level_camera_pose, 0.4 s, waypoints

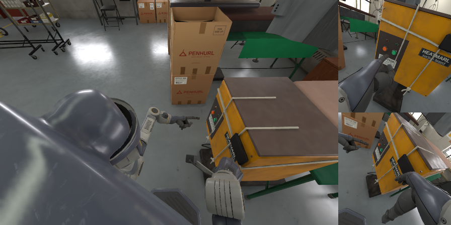R 182 523 116, 0 100 0, 70 0 72, 96, tips 15 -12 123, 21 106 124, 4 106 125, -13 107 122, -28 104 102. L 118 666 382, 59 56 -58, -75 12 -65, 0, tips 27 -84 87, 27 -143 97, 5 -36 69, -9 -28 70, -16 -30 89. Camera 1408, 0 79 62, 100 0 0
R546631279500600500570500572096t500500500i500500500m500500500r500500500l500500500 L530667346559556442425512435000t500500500i500500500m500500500r500500500l500500500

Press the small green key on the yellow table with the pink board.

L546672345567532433426516435001t501500500m500495495r500496494l504501494
